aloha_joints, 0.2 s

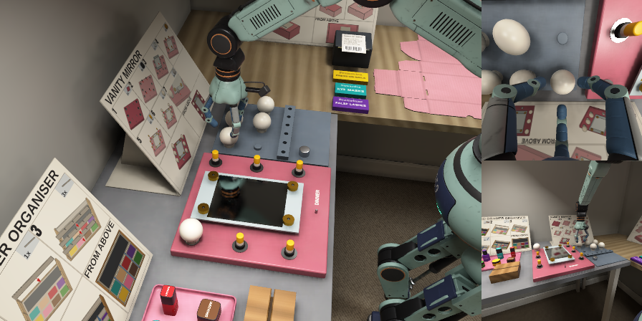R joints 10 49 72 1 51 -71, 593 -113 76, 0 0 -100, 50 86 0, 57, tips 0 -36 147, 31 18 147, -32 18 146. Torso joints 277. Base. Camera 407 822 841, 12 -72 -68, -99 -17 1
[0.179, 0.862, 1.251, 0.025, 0.893, -1.235, 0.40, 0.000, -0.036, 0.147, 0.031, 0.018, 0.147, -0.032, 0.018, 0.146, 0.277, 0.000, 0.000, 0.000]

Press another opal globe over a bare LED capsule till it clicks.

[0.176, 0.896, 1.246, 0.025, 0.864, -1.231, 0.40, 0.000, -0.036, 0.147, 0.031, 0.018, 0.147, -0.032, 0.019, 0.146, 0.277, 0.000, 0.000, 0.000]
